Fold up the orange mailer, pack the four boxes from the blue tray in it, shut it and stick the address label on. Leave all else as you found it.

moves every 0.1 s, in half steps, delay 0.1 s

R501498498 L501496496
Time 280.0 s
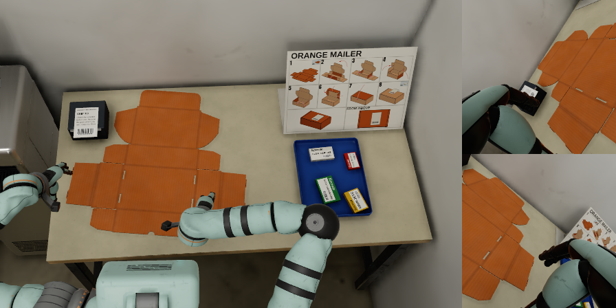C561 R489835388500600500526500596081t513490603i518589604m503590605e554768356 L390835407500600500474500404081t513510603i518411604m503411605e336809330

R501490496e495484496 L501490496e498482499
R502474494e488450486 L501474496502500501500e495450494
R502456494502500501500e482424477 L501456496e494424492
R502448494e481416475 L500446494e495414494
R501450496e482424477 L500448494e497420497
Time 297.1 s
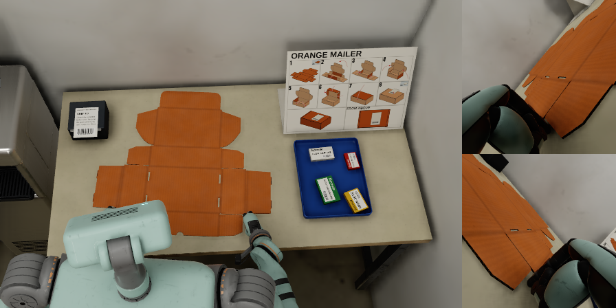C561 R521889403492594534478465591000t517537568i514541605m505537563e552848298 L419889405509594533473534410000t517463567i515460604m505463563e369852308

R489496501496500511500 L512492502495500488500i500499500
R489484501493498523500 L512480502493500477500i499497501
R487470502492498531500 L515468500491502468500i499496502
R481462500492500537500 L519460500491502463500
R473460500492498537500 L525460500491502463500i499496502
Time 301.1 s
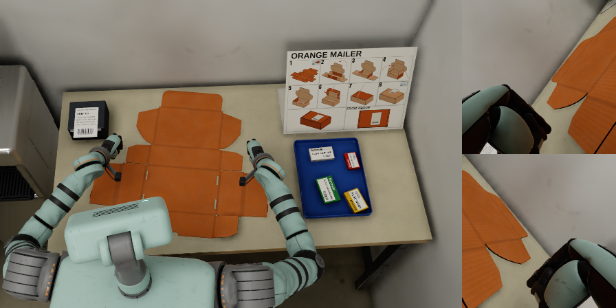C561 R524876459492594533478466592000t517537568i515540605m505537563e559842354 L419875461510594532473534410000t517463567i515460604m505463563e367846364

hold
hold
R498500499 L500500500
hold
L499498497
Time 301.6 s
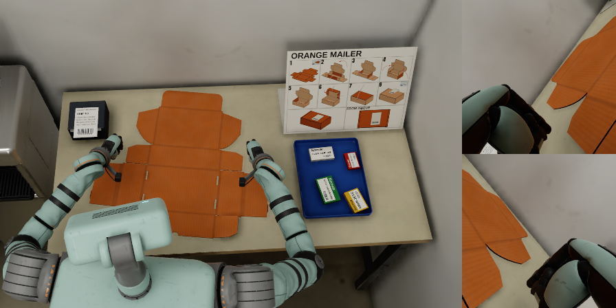C561 R524876458492594533478466591000t517537568i515540605m505537563e559842354 L419875461510594533473534410000t517463567i515460604m505463563e367846364

hold
hold
hold
R495456488500504500500 L497456503500504500500
R492420472500508500500 L494420498500506500500
R491436443 L491436462500506500500
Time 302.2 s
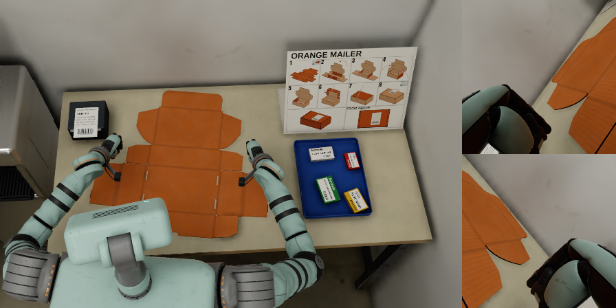C561 R524872457492594533479466592000t517537568i515540605m505537563e559842353 L419871461510594533472534410000t517463567i515460604m505463563e366845365

R491464415500502500500 L493466424e461500456
R494484401e508520423 L492486405e466510437
R494494400e504518415 L494494400
R492498399e506510414 L494498400
R492500399500500500500e508504410 L494500401
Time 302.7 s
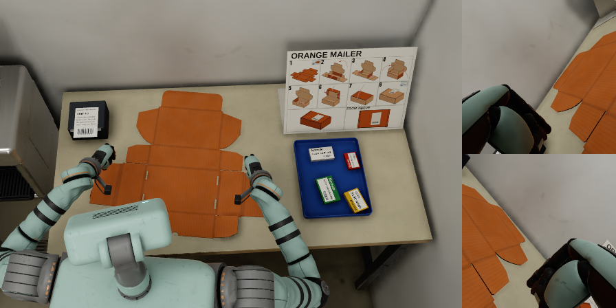C561 R522863436493594534482466592000t517537568i515540605m505537563e562846336 L416862442511594533470535411000t517463567i515460604m505463563e357845353

R492500399e504500407 L494502401
R492500401e501492406 L494502401
R494506401 L494506401
R494518408 L494518408
R496550440 L496552440
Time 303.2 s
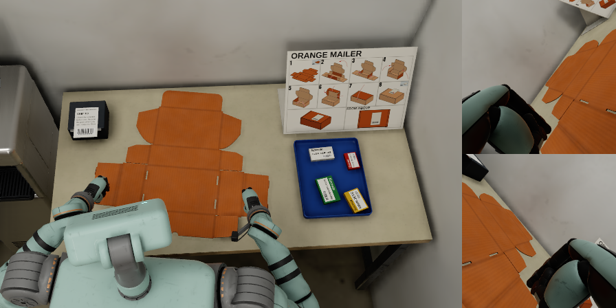C561 R520864409494594534482465592000t517537568i515540605m505537563e562845309 L415863416511594533470534411000t517463567i515460604m505463563e353846329

R497574476 L499574477
R499552496 L499554496
R500518500
L500500500
hold
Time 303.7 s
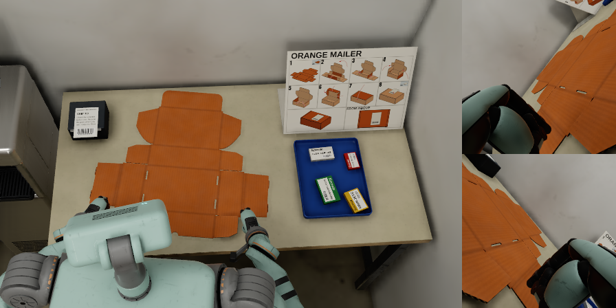C561 R519876401493594534482466592000t517537568i515540605m505537563e558844298 L414875408511594532470534411000t517463567i515460604m505463563e354846317

hold
hold
R500496500
R502496501 L500496500
hold
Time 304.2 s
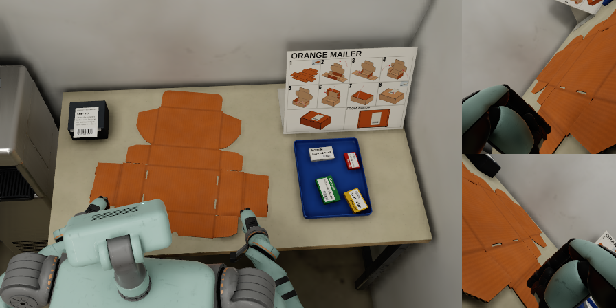C561 R519876401493594534482466592000t517537568i515540605m505537563e558844298 L414875408511594532470534411000t517463567i515460604m505463563e354846317

R500496500
hold
hold
R498542499 L500540500
R496580499 L500580500
R497566497 L501568498
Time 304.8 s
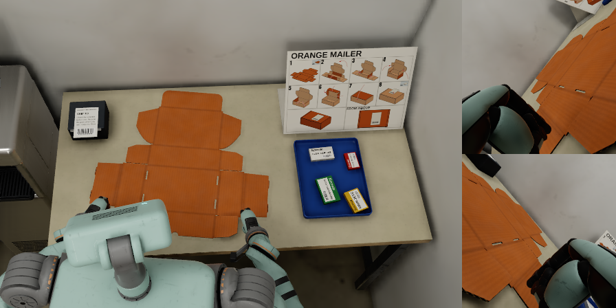C561 R519879401493594534482466592000t517537568i515540605m505537563e557845298 L414879408511594532470534411000t517463567i515460604m505463563e355846316

R499536497 L501536498
R494516500 L507514498
R487506500 L513502498
R482506503 L517500499
R482504503497500501500 L518500502499500497500
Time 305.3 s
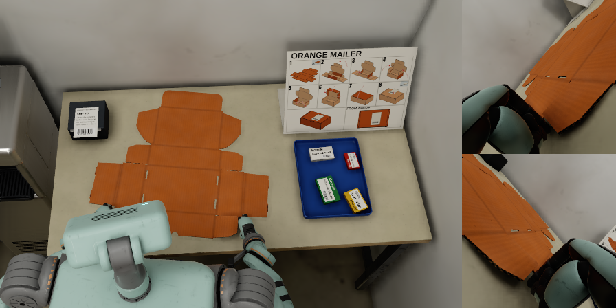C561 R518889400493594534482465592000t517537568i514541605m505537563e553847297 L416889407511594533470534411000t517463567i514460605m505463563e359848315

R487494502496500511500 L512490502495502488500
R489484503495500523500 L510480501493502477500i500499500
R489472503494500532500 L512468502491500470500
R487464502494500534500i500502501 L515462499488500467500i500499501
R485462501494498534500 L519460500488502467500
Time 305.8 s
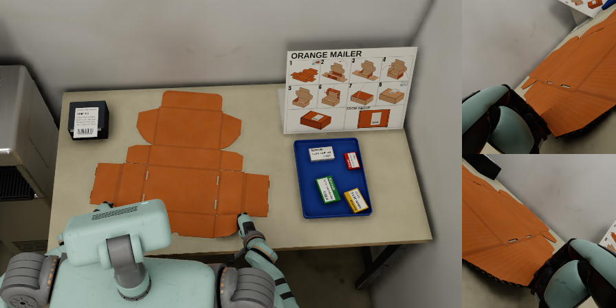C561 R515886401479593531487466593000t517537568i515539604m505537563e557845299 L418885408524593528474534410000t517463567i515462604m505463563e356847316

R482462503494494532500 L521460500489506469500
R475464505494488525500 L525464502491510474500i500498501
R469466505494484519500i499501500 L531466501493516481500i499497501
R461472504496482511500 L539474498495518490500i499497501
R453482504499482504500 L547482496499518496500
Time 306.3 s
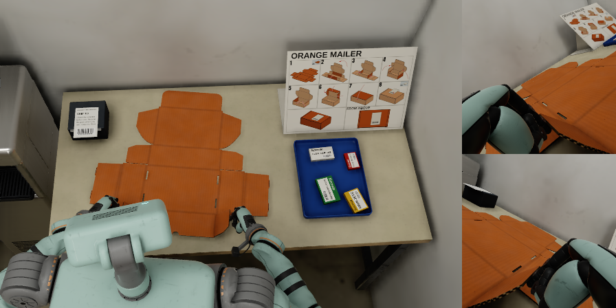C561 R508876402454586523489469594000t517537568i515540605m505537563e568839306 L425875407548586517476531408000t517463567i515460605m505463563e348842325

R446492504500482500500i499503501 L551492497501518498500
R444500503500480500500i499503501 L554502496500520500500
R448510505500478500500 L553510498500522500500
R450518505500480500500 L551518499500522500500
R450526505499484502500 L549526497498516499500
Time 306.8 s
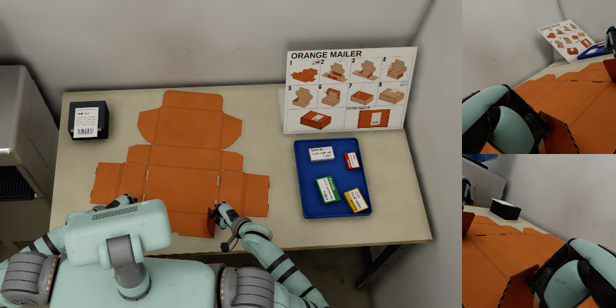C561 R494876403450585514472469591000t517537568i514541605m505537563e568841319 L439875406552585507460531414000t517463567i514459605m505463563e350843337

R453534504499488502500 L547534496498510499500
R465538499 L537538495500506500500
R475536498 L523536495i500501500
R486524498 L509524497
R496504499i500499500 L503504499
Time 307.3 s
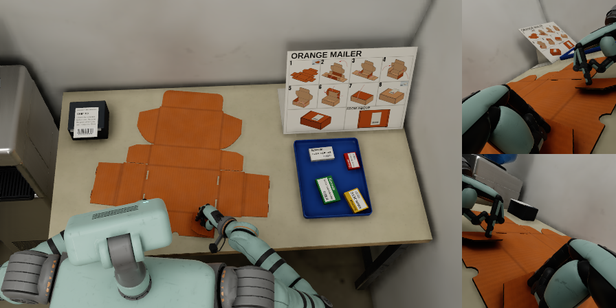C561 R483886404448585509464469588000t517537568i514542605m505537563e563846325 L450885406552585502452531418000t517463567i514459605m505463563e357848343

R503476497501504498500 L496472499500496500500
R507446498500506500500 L492442499500492500500
R511432497500504500500 L488432498
R517432499501502498500 L484434503502498501500e477482514
R533432521505506491500 L471432526506494508500
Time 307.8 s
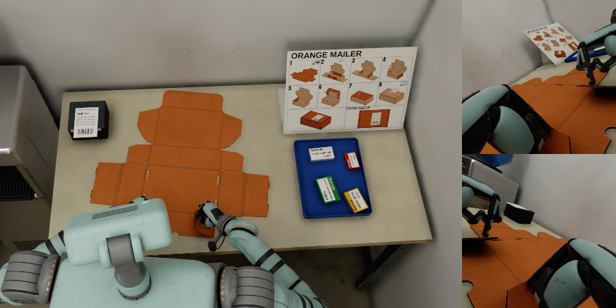C561 R484877404449585510467469589000t517537568i514541605m505537563e563846323 L449876406552585504455531416000t517463567i514460605m505463563e356848341

R548436547509512484500 L458436552510488516500
R557458566509516480500 L452458573511484518500
R562480576509518480500 L448480584511484518500
R562494581508518482500 L449492589511484518500
R562498581506518481500 L449498589509482518500
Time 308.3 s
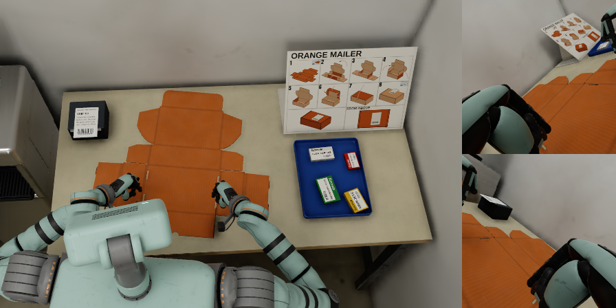C561 R498865418463591521472468591000t517537568i514541605m505537563e567842331 L437864422540590515460532414000t517463567i514460605m505463563e352842351

R562500581506518481500 L449500589509482518500
R562500581508518482500 L449502587511482518500
R558508581508516482500 L453508588511482518500
R554520582506514481500 L460518588509486518500
R542540578505510483500 L469538585508492515500
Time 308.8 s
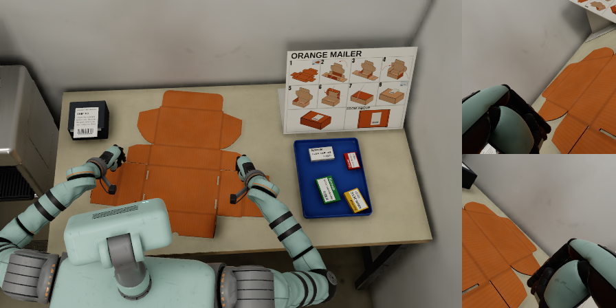C561 R516866441483594531481466592000t517537568i514541605m505537563e566841343 L423865447521594528469534411000t517463567i514460605m505463563e355840362

R529554568504504487500 L479554573507496513500
R514538540 L491538541504498508500
R503512509501500496500
hold
R499496496
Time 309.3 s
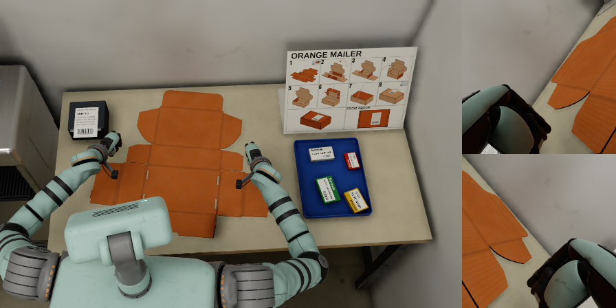C561 R523875456493594533482466592000t517537568i514541605m505537563e561841352 L418875463511594532469534411000t517463567i514460605m505463563e360839369

hold
L500500500
R500500500 L500500500
R498500499 L500500500
hold
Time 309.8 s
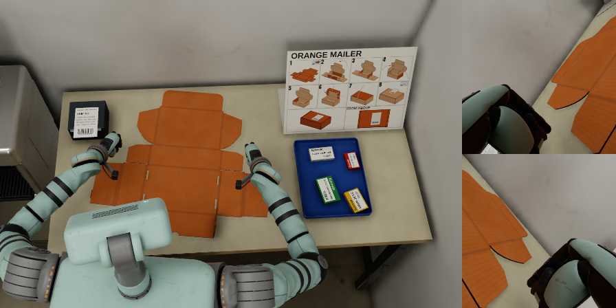C561 R523876456493594533482466592000t517537568i514541605m505537563e561841352 L418875463511594533469534411000t517463567i514460605m505463563e361840369

hold
hold
R501540498 L504542499
R502580501 L506580500
R502568501 L504568499
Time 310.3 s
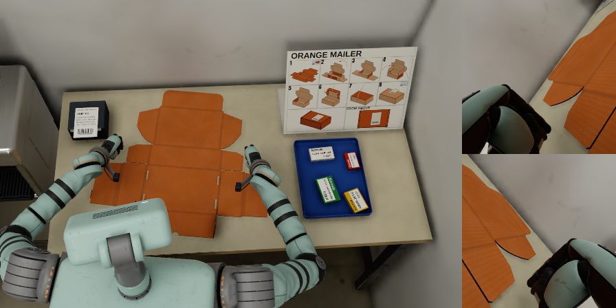C561 R523882456493594533482466592000t517537568i514541605m505537563e560842352 L418882463511594532469534411000t517463567i514460605m505463563e362841369

R499536497 L503536499
R493514496 L508514496
R487508496 L512502495
R481506500i500498499 L515502499
R480504502499502502500 L516500501498500499500
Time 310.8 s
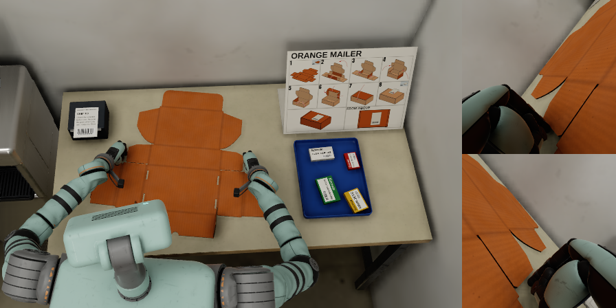C561 R521889456493594534482465592000t517537568i514542605m505537563e556845352 L420889462511594533469535411000t517463567i514459605m505463563e367844368

R487496502496500511500 L513492500495500488500i500501500
R487486500495498523500i500501500 L513482500493500477500
R485470500494498532500i500501501 L515466499491502470500
R482458498495498536500i500502501 L520458496488502465500
R473458498493498536500 L527458494488504465500i500498501
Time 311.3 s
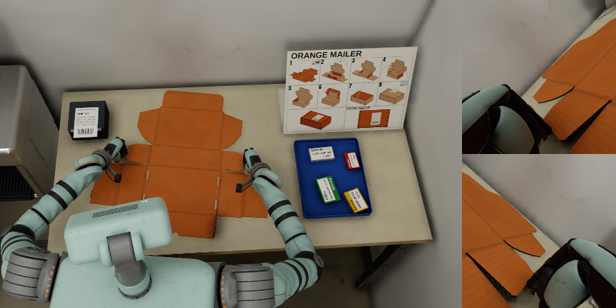C561 R521885456478593531488466593000t517537568i515538604m505537563e559842353 L421885463526593527475534409000t517463567i515462604m505463563e364842369

R465462499493494536500i500501500 L533460496489506467500i500498501
R467466504493488527500 L529466501490510474500i500497501e481460534
R469466505496484520500i500499500 L532466500492516481500e480450544
R461470502496482511500i500499500 L537472497495518490500i500499500e493456542
R453478502499482504500 L545480496499518496500e506466540
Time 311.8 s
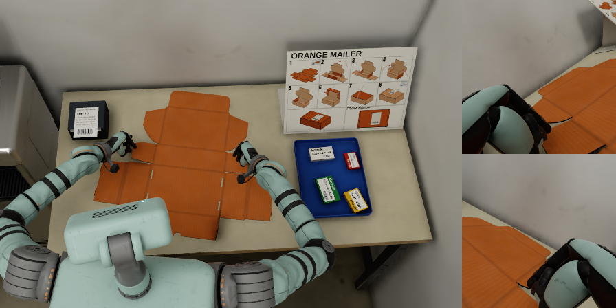C561 R512876457453585522488469594000t517537568i515540604m505537563e565833359 L430876463549586515474531408000t517463567i515460605m505463563e359833376

R447488502500482500500i500501500 L552490494501518498500e518470541
R445500501500480500500 L554502494500520500500e524472543
R446508504500478500500 L554508494500522500500i499499501e529466549
R450516505500480500500i500499500 L550516495500522500500e535468547
R449524503500484500500 L547524496500516500500e545492531
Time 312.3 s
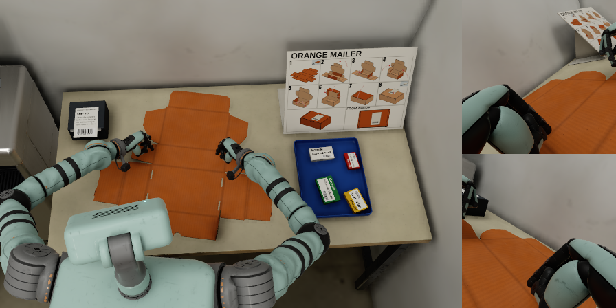C561 R497877458449585513470469590000t517537568i515540604m505537563e562829369 L445876461552585505458531415000t517463567i515461604m505463563e363825387

R452534499500488500500i500499500 L545532496500510500500
R463538499i500501500 L538538493
R475536498i500501500 L525536495
R488522498 L512522495
R496504499 L503504497
